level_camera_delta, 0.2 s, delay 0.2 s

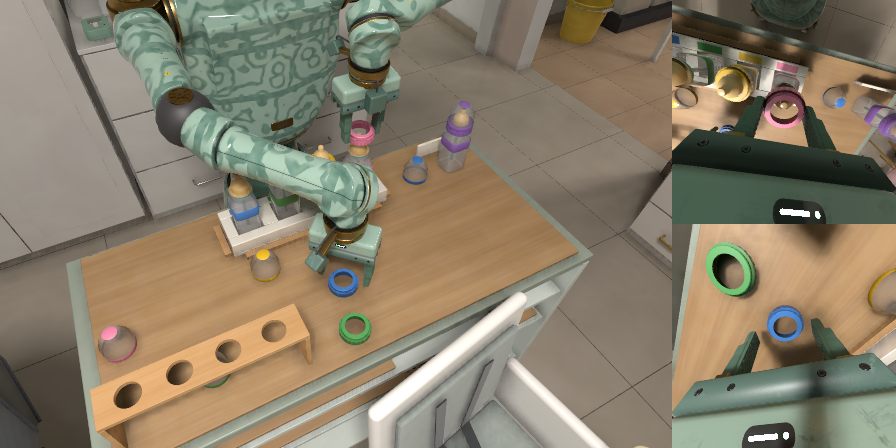R 14 671 466, 0 100 0, -95 0 31, 73. L 46 539 699, -5 100 8, 89 1 45, 54. Base. Camera 725, 0 76 65, 100 0 0

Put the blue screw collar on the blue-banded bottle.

R498526500 L500530498510500506496 B500500500
